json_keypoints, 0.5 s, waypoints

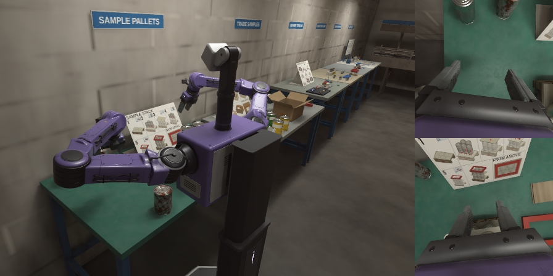R 549 -254 341, 45 3 -89, 7 -100 0, 50. L 494 250 252, 46 -4 -89, -8 -100 0, 94. Base. Camera -532 739 847, 60 -68 -42, -73 -68 6
{"right": {"points": [494.5, -257.6, 448.3, 546.4, -218.7, 341.4, 551.6, -288.5, 341.4]}, "left": {"points": [438.4, 254.6, 358.3, 489.2, 193.1, 252.1, 497.8, 306.7, 251.6]}, "base": [0.0, 0.0, 0.000]}

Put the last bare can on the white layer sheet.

{"right": {"points": [494.7, -256.3, 448.5, 546.3, -217.2, 341.6, 551.9, -287.0, 341.6]}, "left": {"points": [437.5, 255.2, 358.3, 488.4, 193.7, 252.1, 497.0, 307.4, 251.5]}, "base": [11.1, -0.9, -0.172]}
